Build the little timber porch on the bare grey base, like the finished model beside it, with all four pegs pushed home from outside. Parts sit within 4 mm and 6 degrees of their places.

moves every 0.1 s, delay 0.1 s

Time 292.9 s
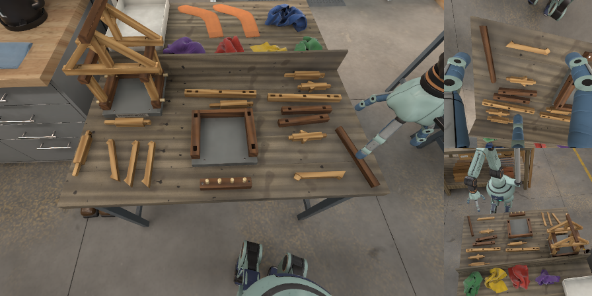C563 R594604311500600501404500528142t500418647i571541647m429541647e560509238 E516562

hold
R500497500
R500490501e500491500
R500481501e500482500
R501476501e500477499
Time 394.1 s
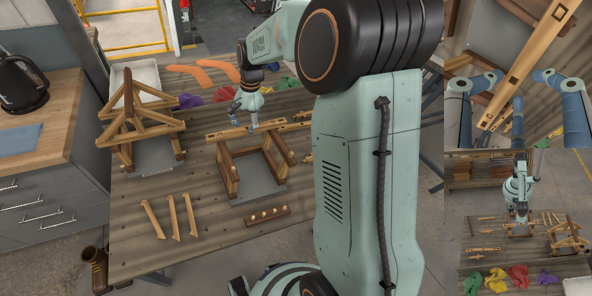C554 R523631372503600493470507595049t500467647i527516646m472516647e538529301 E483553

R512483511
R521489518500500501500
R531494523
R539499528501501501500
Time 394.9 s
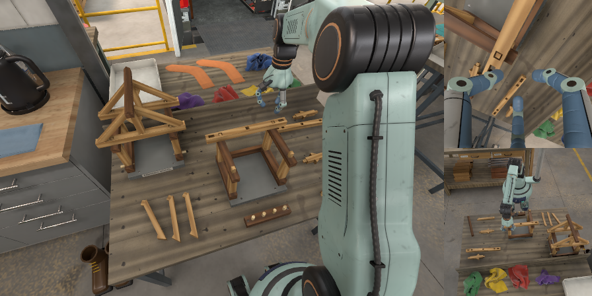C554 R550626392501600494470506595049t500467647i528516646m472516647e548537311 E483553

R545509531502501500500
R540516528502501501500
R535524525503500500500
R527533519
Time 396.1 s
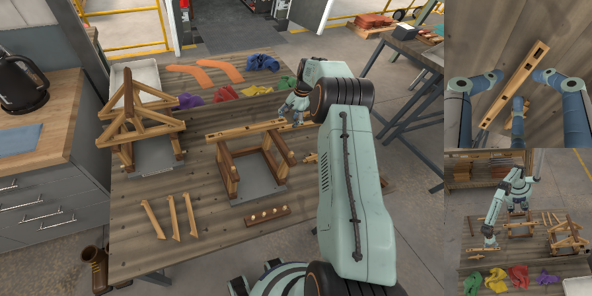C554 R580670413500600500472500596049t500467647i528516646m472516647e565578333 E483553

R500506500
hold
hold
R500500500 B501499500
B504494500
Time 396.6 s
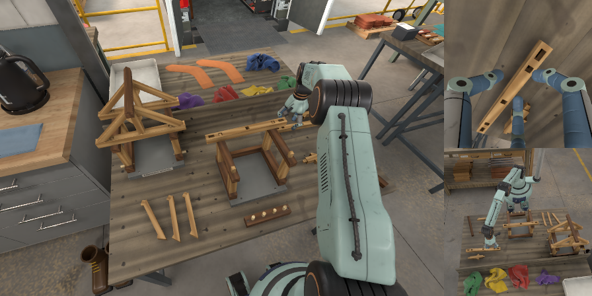C554 R580672413500600500472500596049t500467647i528516646m472516647e566578334 E483553

B509486500
B513479500
B516474500
B519470500
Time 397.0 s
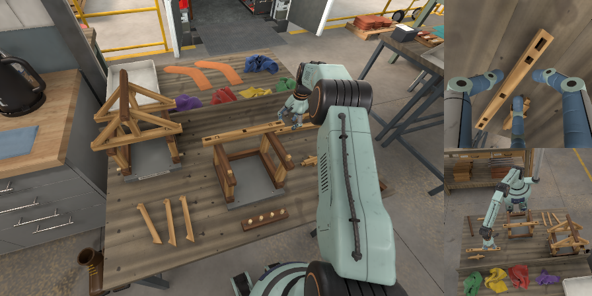C554 R580672413500600500472499596049t500467647i528516646m472516647e567578335 E483553

B521468500
B521467500
B520469500
B518472500
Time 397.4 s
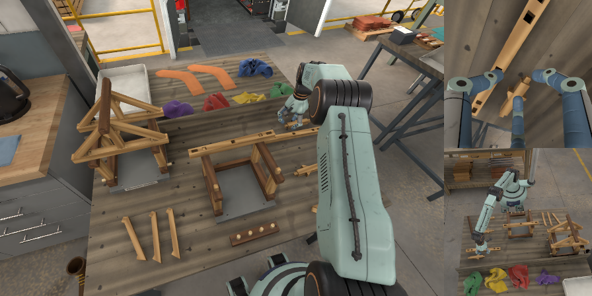C554 R580672413500600500472500596049t500467647i528516646m472516647e567578335 E483553

B514477500
B511482500
B507489500
hold
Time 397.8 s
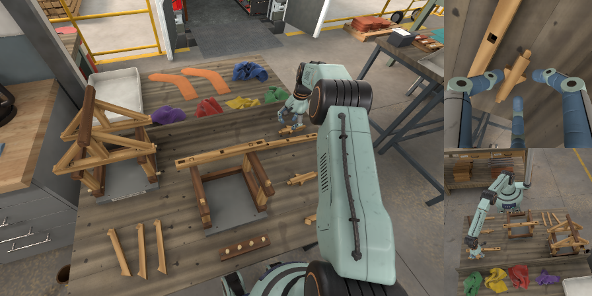C554 R580672413499600500472500596049t500467647i528516646m472516647e565578333 E483553

hold
hold
hold
hold
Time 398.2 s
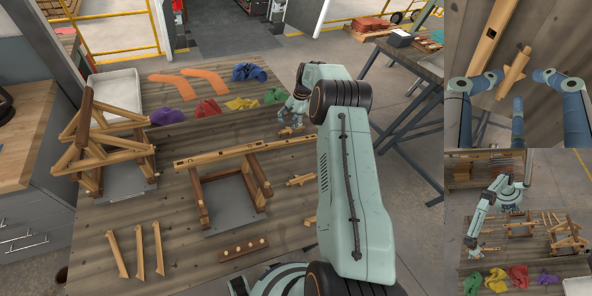C553 R580672413500600500472499596049t500467647i528516646m472516647e566578334 E483553

hold
hold
R500492499
R499485498
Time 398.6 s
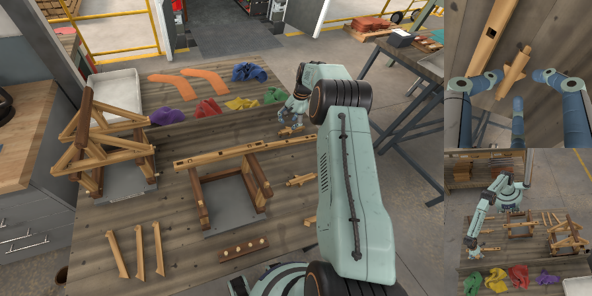C554 R580672413500600500472500596049t500467647i528516646m472516647e566577333 E483553

R499489497
R499497498500499499500
R500508499
R500514500
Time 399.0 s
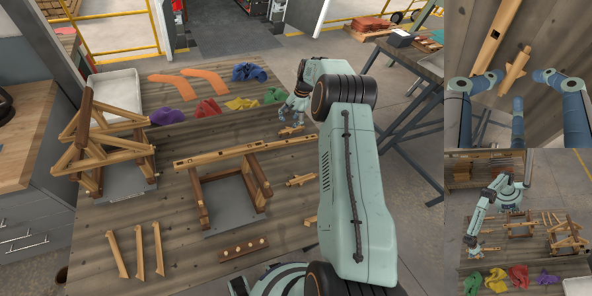C554 R580668412500600501471500596049t500467647i528516646m472516647e565575333 E483553

R500511500
hold
hold
R500507500t500494500i505503500m495503500
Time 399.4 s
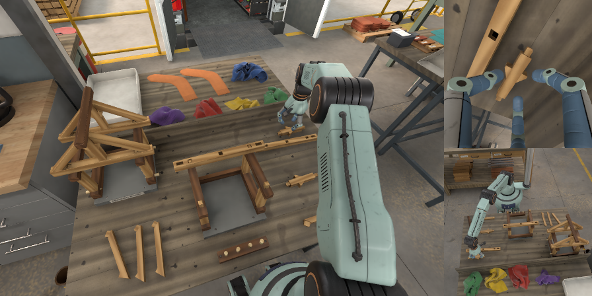C554 R580672412500600500471500596049t500467647i528516646m472516647e565576333 E483553

R501515501501500500500t500492500i508504500m492504500
R501518501i507504500m493504500
R501516500
R500514500
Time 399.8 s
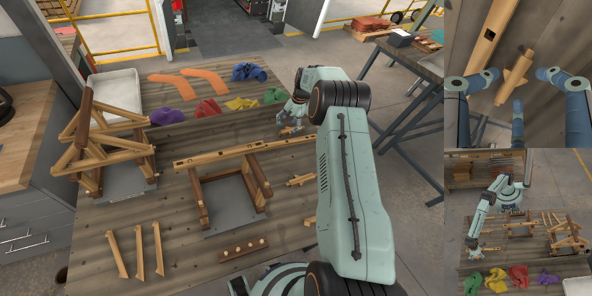C554 R580678412500600501471499596064t500460647i535520647m465520647e565580334 E483553

R500513500
R500512500
R500510500
R500507500
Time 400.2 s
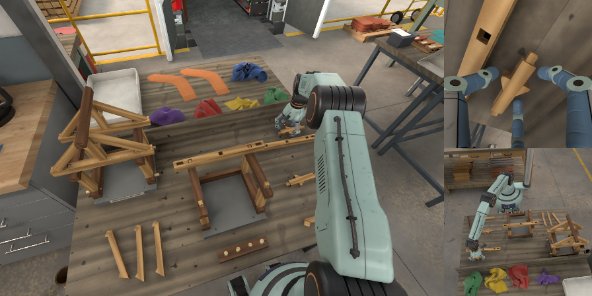C554 R580683412500600501471499596066t500459647i536520647m465520647e566584335 E483553

hold
hold
hold
Rt500512500i490494500m510494500
hold
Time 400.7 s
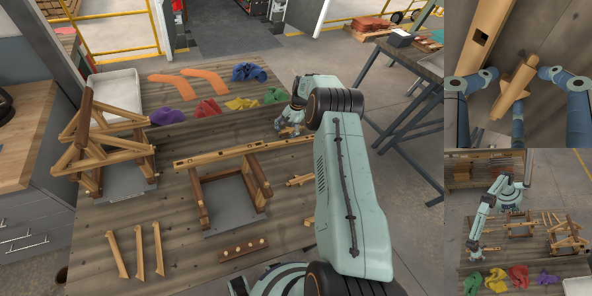C554 R580685412500600501471499596065t500459647i535520647m465520647e566584335 E483553

Rt500512500i489494500m511494500
Rt500501499i498499499m501499499
Rt500506498i495496498m505496498
Rt500511496i490492495m510492495
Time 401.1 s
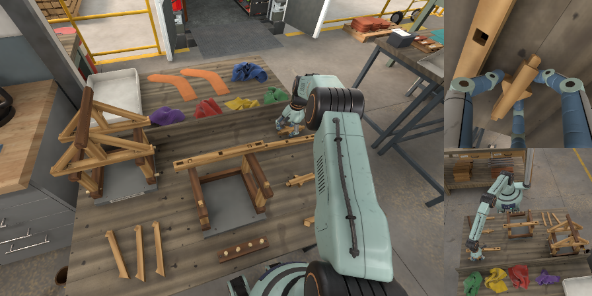C554 R580685412500600501471499596047t500468647i526517647m473516647e566584335 E483553

Rt500514495i487490494m514490494
Rt500514495i490491495m511491495
R500496500t500517494i493491497m510489495
R500488500i496492498m507488496
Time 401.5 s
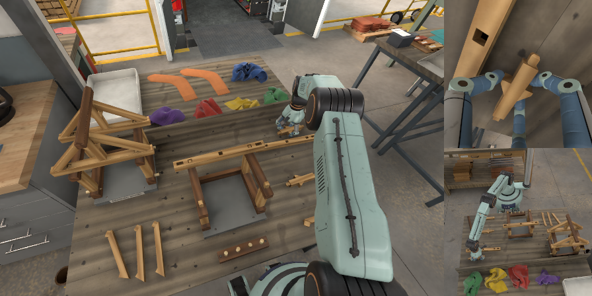C554 R580685412500600501471499596038t500469647i519514644m479516645e566584335 E483553

R499481499500501503500t500516495i497491498m507487496
R499478499499502506500
R498474498497503512500m506486496
R495469494496505519500
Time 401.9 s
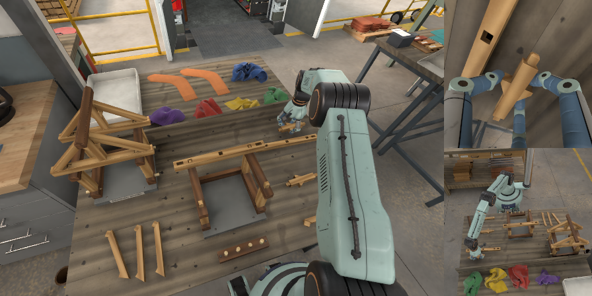C554 R580677412496600501472498596038t500469647i519513644m479515645e567580334 E483553

R492466491496507524500
R489463489497509529500t500517494i499491499m505486496
R487463488498510531500
R487464487500512531500
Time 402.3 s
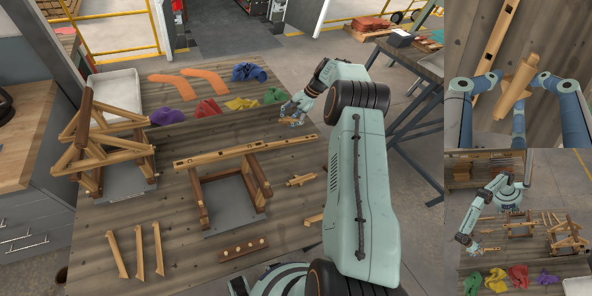C554 R574661408457590499486495599038t500468647i519513644m479514645e577575330 E483553

R487465487501514531500
R488466487502515530500i500491498m504486496
R488467487504516528500
R488469487505518525500i501490498
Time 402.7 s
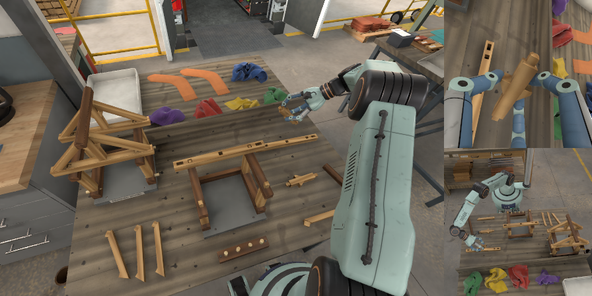C554 R568645403424563514510491599038t500468647i519513645m478514645e583564323 E483553

R487470487505519523500
R487472488506518520500
R488473489506519518500
R487473489506520516500
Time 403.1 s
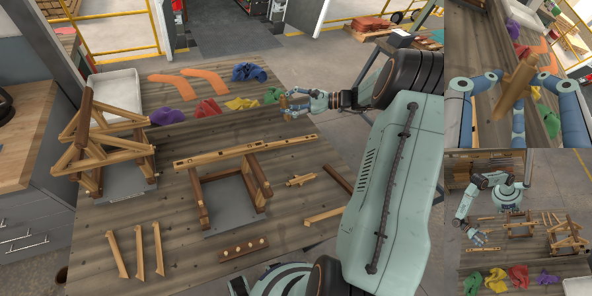C554 R562631398415533541541490591038t500468647i519513645m478514645e582550316 E483553

R487473489506521514500
R486472488505521512500
R486473489505521510500
R487474489505521509500
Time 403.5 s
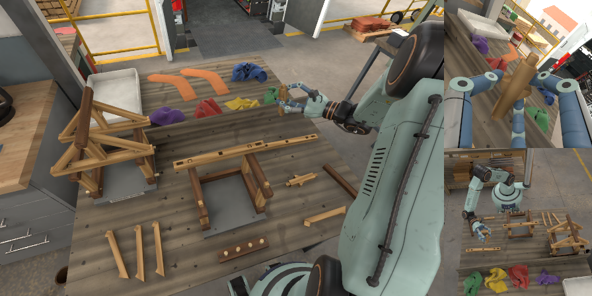C554 R556618394429513569569494572038t500468647i519512645m478514645e574537308 E483553

R487474490504520507500
R488474491503519505500
R489477491503517504500
R491482493502515503500
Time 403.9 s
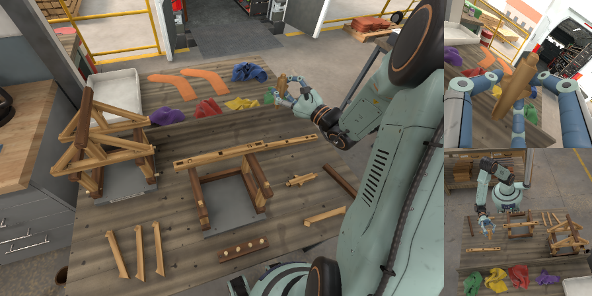C554 R551606390452502588588498548038t500468647i519512645m478514645e563527299 E483553

R493487496502511502500
R496491497501508501500
R498495498501505500500
hold
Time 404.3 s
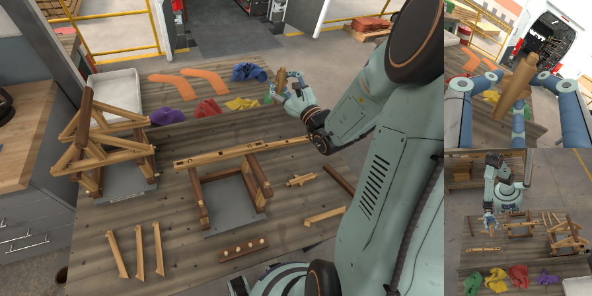C554 R549601388466499594594500534038t500468647i519512645m478514645e557523294 E483553

hold
hold
B499501500
B498505500
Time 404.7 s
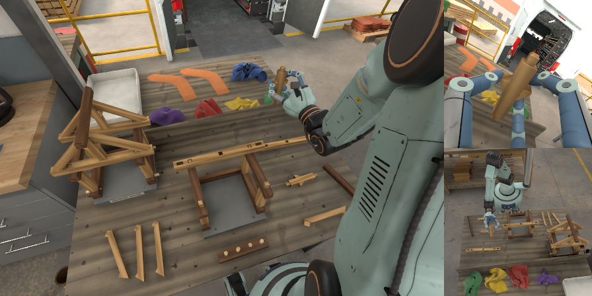C554 R549601388467499594594499533038t500468647i519512645m478514645e557523294 E483553

B495509500
B493514500
B491519500
B488523500
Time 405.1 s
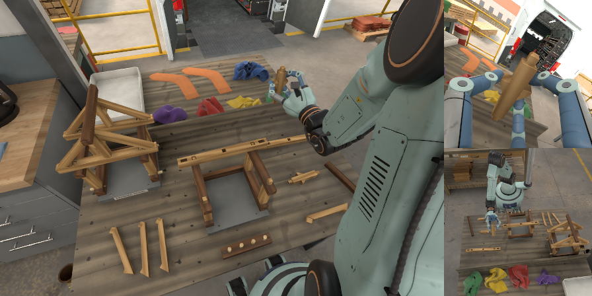C554 R549601388467499594594499533038t500468647i519512645m478514645e557523294 E483553

B486526500
B485529500
B484532500
B483534500
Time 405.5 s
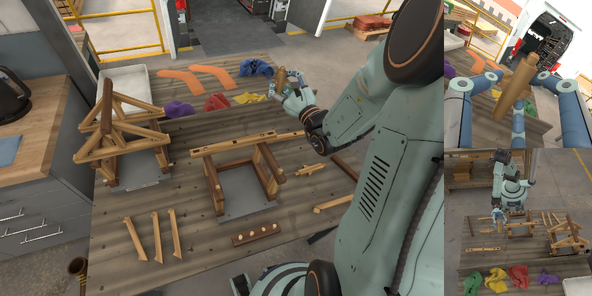C554 R549601388467499594594499533038t500468647i519512645m478514645e557523294 E483553

B482536500
B481537500
B481537500
B482535500
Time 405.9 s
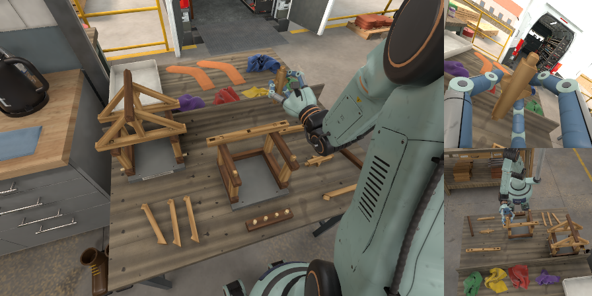C553 R549601388467499594594499533038t500468647i519512645m478514645e557523294 E483553

B483534500
B483533500
R500500500 B484531500
B486528500
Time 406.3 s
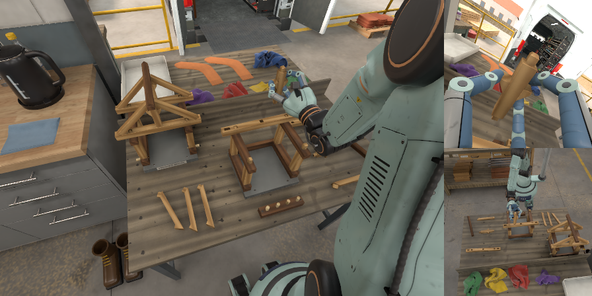C553 R549601388467499594594499533038t500468647i519512645m478514645e558523294 E483553

B488524500
B490520500
B492516500
B494512500
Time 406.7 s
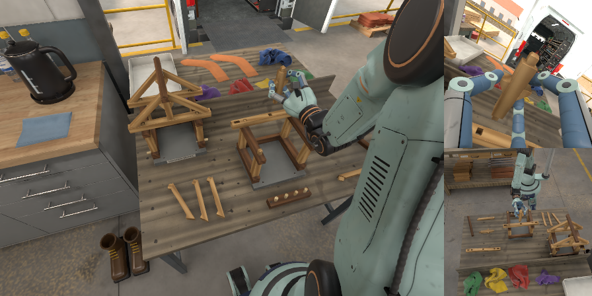C553 R549601388467499594594499533038t500468647i519512645m478514645e558523294 E483553

B496507500
hold
hold
hold
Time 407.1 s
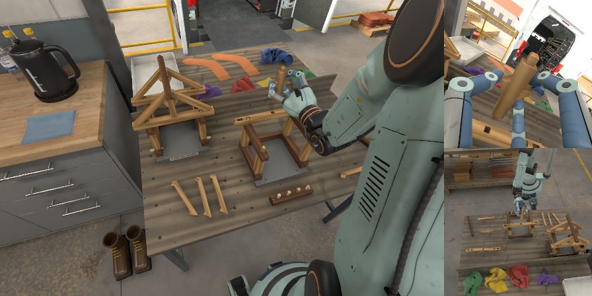C554 R549601388467499594594499533038t500468647i519512645m478514645e557523294 E483553

hold
hold
hold
hold
R501503501
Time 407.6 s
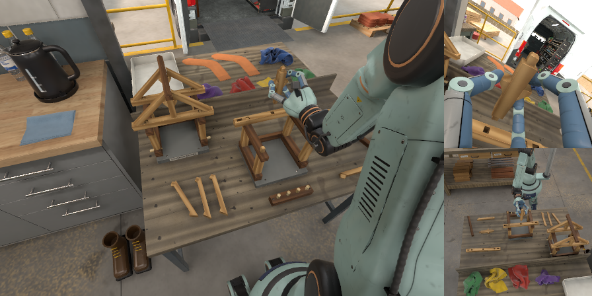C554 R549601388467499594594499533038t500468647i519512645m478514645e557523294 E483553

R502507502
R502511502
R501513501
R500514500
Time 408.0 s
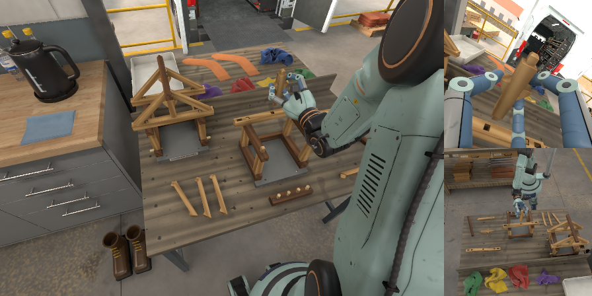C554 R550605389467499594594499533038t500468647i519512645m478514645e559526298 E483553

R500512500
R500507500
hold
hold
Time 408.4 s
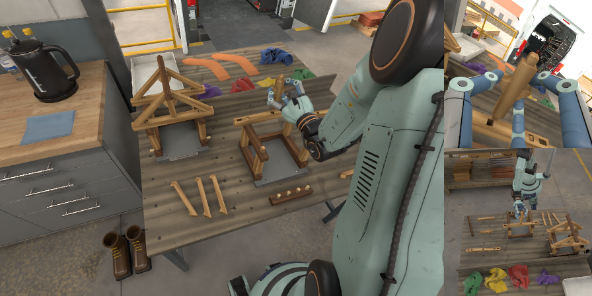C554 R550609389467499594594499533038t500468647i519512645m478514645e559528301 E483553

R500505500498499502500
R501509500497498504500
R501507500
R500504500499499501500
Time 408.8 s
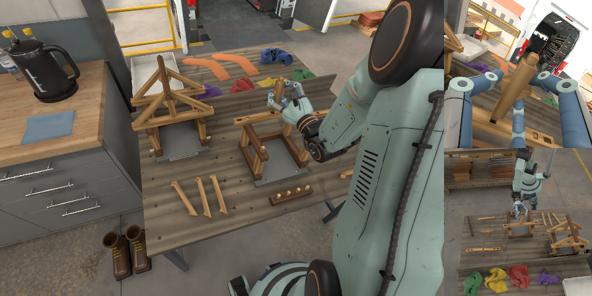C554 R550611389465500594594503535038t500468647i519512645m478514645e560530303 E483553

R500504500
R500505500
R500506500
R500508500
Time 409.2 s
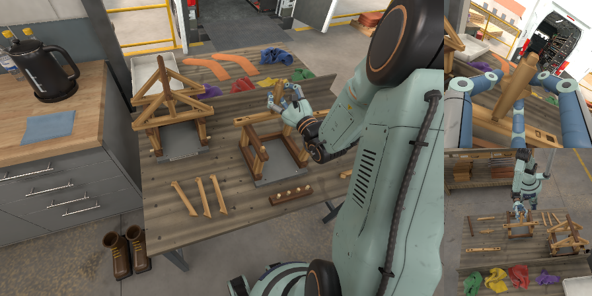C554 R550613389465500594593504535038t500468647i520512645m478514645e561531304 E483553

R500509500
R500508500
R500506500
R500504500
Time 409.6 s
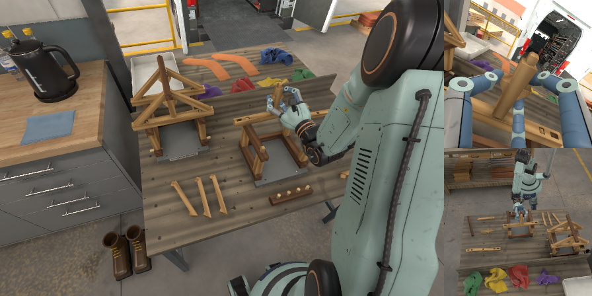C554 R550617389465500594593504535038t500468647i520512645m478514645e562534307 E483553

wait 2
Rt500514495i501494499m503490497
Rt500505499i500498500m501497499
Rt500499500i501500500m499501500
Rt500497500i503501500m497501500
Rt500495499i505502500m495502500
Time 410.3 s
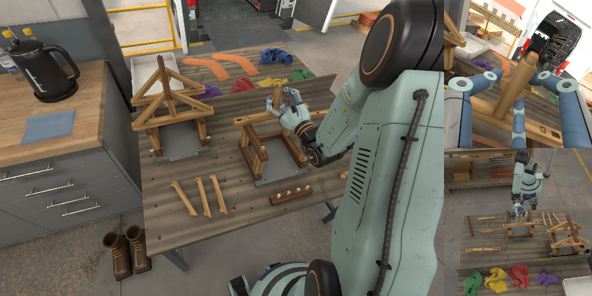C554 R550617389465500594593504535041t500465647i521513645m478515645e562534308 E483553

Rt500492499i514507501m487505501
Rm488505501
Rt500498500i509505501m492504501
R500500499t500502500i504502501
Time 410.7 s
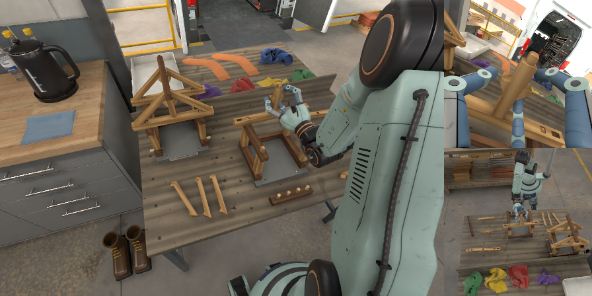C554 R550617389465500594593504535064t500458646i533519646m466520646e562534307 E483553

R503500492
R506500485
R506500483500500501500
R505499484499498502500
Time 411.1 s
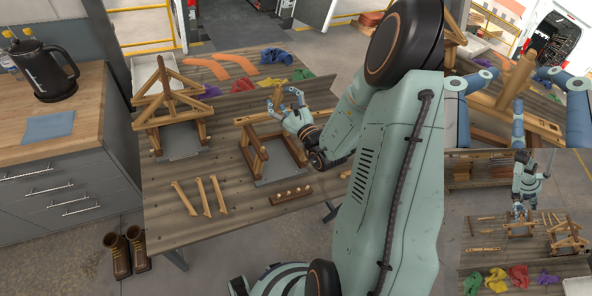C554 R552618384465500594593504535064t500460647i535520646m466520646e563533306 E483553

R503498485496494504500
R500497485493490507500
R493495485489486510500
R485493485486482512500
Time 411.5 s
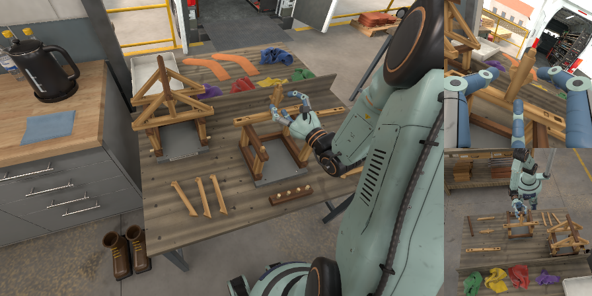C554 R551616377452506587587518547064t500460647i535520646m466520646e567530301 E483553

R479493486482480513500
R475494487479478512500
R473496487477478510500
R473498487475478508500
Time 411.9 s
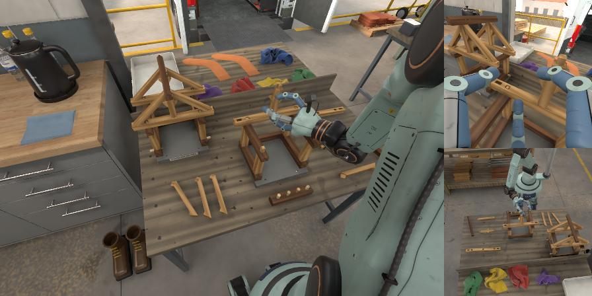C554 R540614370425518564564548560064t500460647i534520646m466520646e566526296 E483553

R473499487473479505500
R473500487473480502500
R473501487473481499500
R472502486472481496500
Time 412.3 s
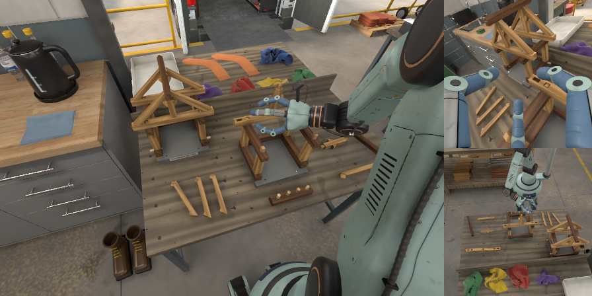C554 R527615363410534528544574551064t500460647i534520646m466520646e562525296 E483553

R471502486472482492500
R470502486473483488500
R469503484475485484500
R468504484478486480500
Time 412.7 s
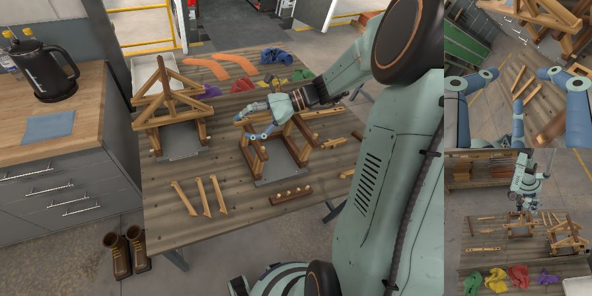C554 R514616355416553488548582530064t500460647i534520646m466520646e555526299 E483553

R467505483481488476500
R466509482484490473500
R465516481489492471500
R466524481495493469500
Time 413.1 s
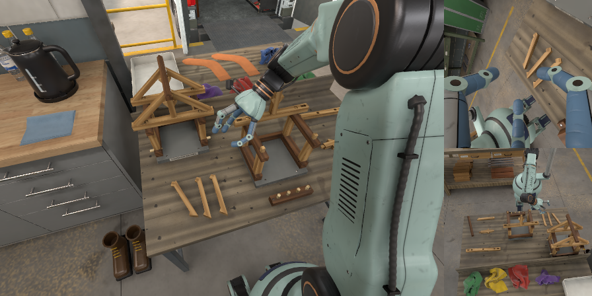C554 R500622347447575461574564522064t500460647i535520646m466520646e542527299 E483553

R468535480502496468500
R471544481508498470500
R477550483514500475500
R481553486517501480500
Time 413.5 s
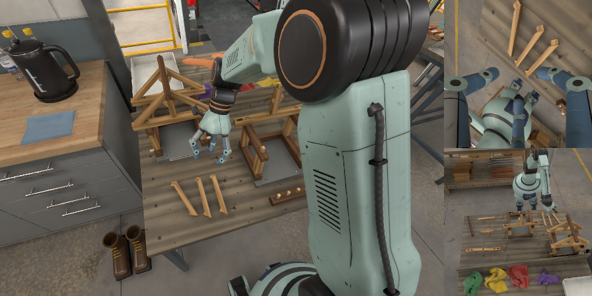C554 R490638340482592465592528528064t500460647i535520646m466520646e531528298 E483553

R486552488518502487500
R489550489518502492500
R492543491515502496500
R495538494512501499500
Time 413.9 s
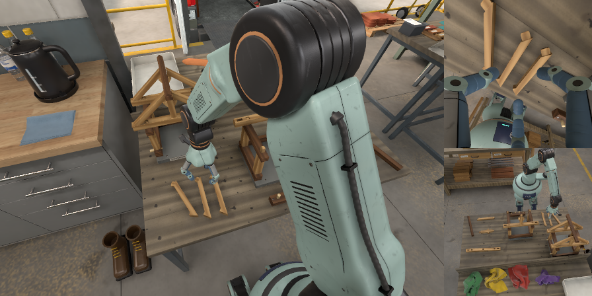C554 R483663335500600493596502529064t500460647i535520646m466520646e517533297 E483553

R497529497508501500500
R499520498504501501500
R500510499
hold
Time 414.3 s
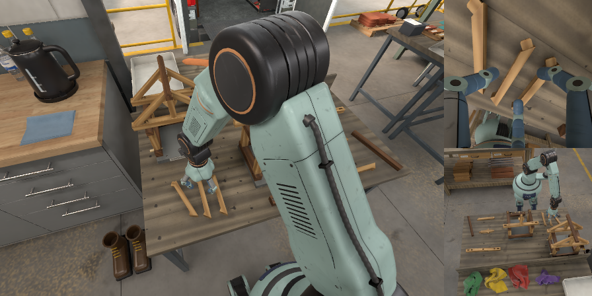C554 R483672334499600500596501528064t500460647i535520646m466520646e514536299 E483553

R500500500
hold
R500501500t500506500i495497500m505497500
R500506500t500502500i498499500m502498500
R500512499t500506499i492495499m507495499
R500515499500500499500t500505500i496498500m504497500
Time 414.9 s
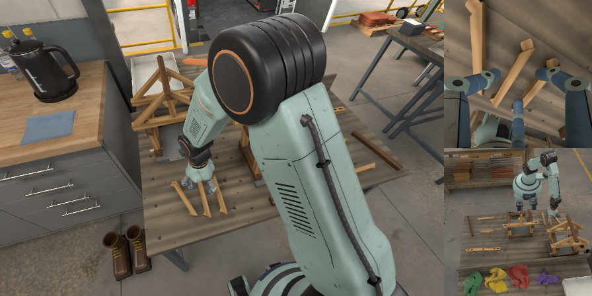C554 R482674334499600500596501528057t500463647i532518646m468519646e513538301 E483553

R500515500i496498500
R500513500t500504501i497498501m503498501
R501511500t500503499i495497499m505497499
R501509500t500509497i488493496m512493496
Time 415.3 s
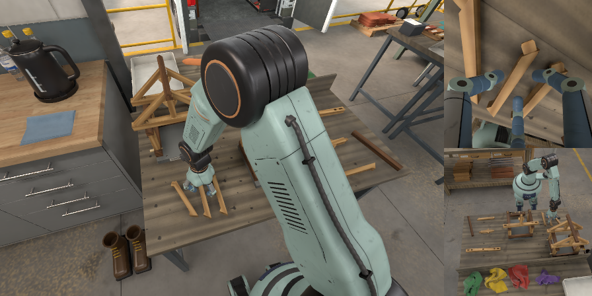C554 R483680334500600500596500528046t500469647i527516647m473515647e510542303 E483553

R500509500t500501500i499500500m501500500
R500509500i503502501m497502501
R500509500
hold
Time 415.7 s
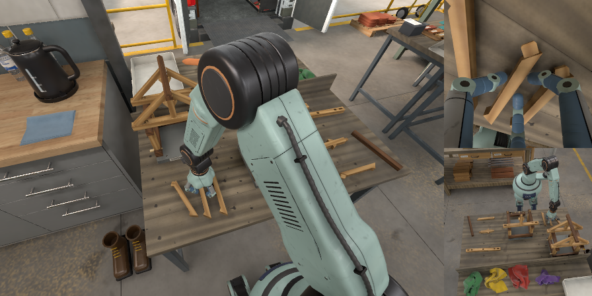C554 R483684334500600500596500528040t500472646i524514646m476514646e509545305 E483553

Rt500499500
R500500500
hold
Rt500506500i496497500m504497500
Rt500512500i490494500m509494500
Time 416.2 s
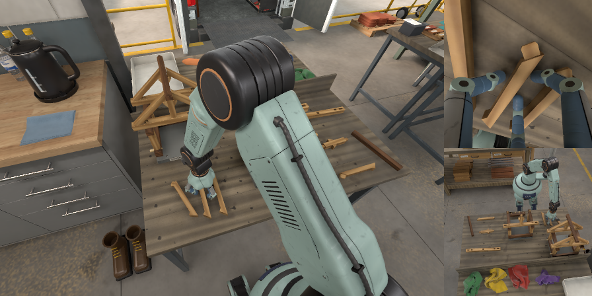C554 R483685334500600500596500528043t500470646i526515646m474515646e509545305 E483553

Rt500512500m510494500
Rt500512500i490494500m510495500
Rt500502499i498499499m502499499
Rt500506496i494495496m505495496
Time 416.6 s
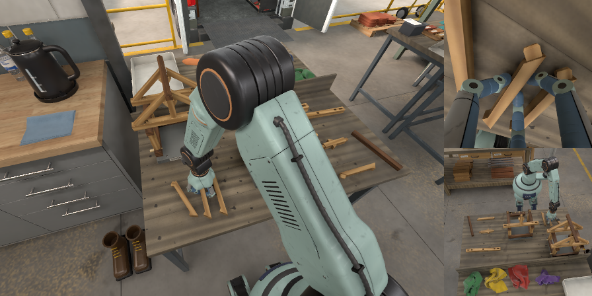C554 R483685334500600500596500528023t500481648i516511647m484511647e509545305 E483553

Rt500511493i489491492m510491492
Rt500513493i488490492m511490492
R500499500t500514493i491490494m510491494
R500492500i495491497m505491497
